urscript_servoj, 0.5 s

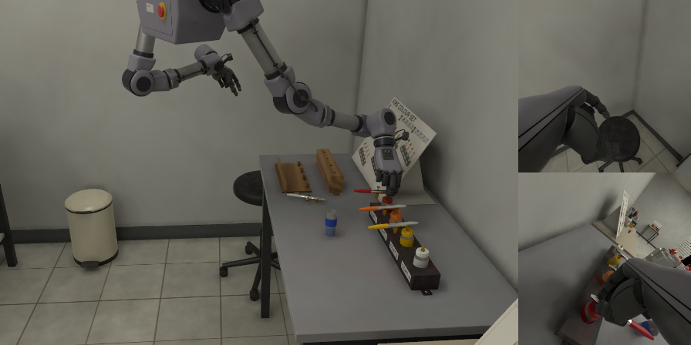R joints 22 15 48 -20 -86 116, 432 -522 116, 0 0 -100, -49 -87 0, 6, tips 15 36 124, 21 57 126, 5 57 124, -12 43 56, -28 40 51. L joints -23 1 124 -14 -58 63, 389 299 253, 36 -30 -88, -64 -77 0, 28, tips 15 -17 125, 23 -76 126, 5 -43 74, -11 -40 66, -27 -38 59. Torso joints 718. Base. Camera -733 -1442 826, 53 74 -42, 82 -58 1
servoj([0.3777, 0.2595, 0.8456, -0.3548, -1.5044, 2.0276]) # right
rq_move(240) # right
set_thumb([0.015, 0.036, 0.124]) # right
set_index([0.021, 0.057, 0.126]) # right
set_middle([0.005, 0.057, 0.124]) # right
set_ring([-0.012, 0.043, 0.056]) # right
set_little([-0.028, 0.040, 0.051]) # right
servoj([-0.3993, 0.0228, 2.1630, -0.2503, -1.0181, 1.1042]) # left
rq_move(181) # left
set_thumb([0.015, -0.017, 0.125]) # left
set_index([0.023, -0.076, 0.126]) # left
set_middle([0.005, -0.043, 0.074]) # left
set_ring([-0.011, -0.040, 0.066]) # left
set_little([-0.027, -0.038, 0.059]) # left
set_torso([0.718])
set_base([0.000, 0.000, 0.0000])

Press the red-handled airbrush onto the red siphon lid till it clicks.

servoj([0.3018, 0.2565, 0.9706, -0.3630, -1.5193, 2.0565]) # right
rq_move(255) # right
set_thumb([0.019, 0.068, 0.109]) # right
set_index([0.019, 0.037, 0.117]) # right
set_middle([0.005, 0.042, 0.117]) # right
set_little([-0.027, 0.040, 0.050]) # right
servoj([-0.3990, 0.0234, 2.1655, -0.2495, -1.0210, 1.1036]) # left
set_middle([0.005, -0.043, 0.073]) # left
set_ring([-0.011, -0.041, 0.066]) # left
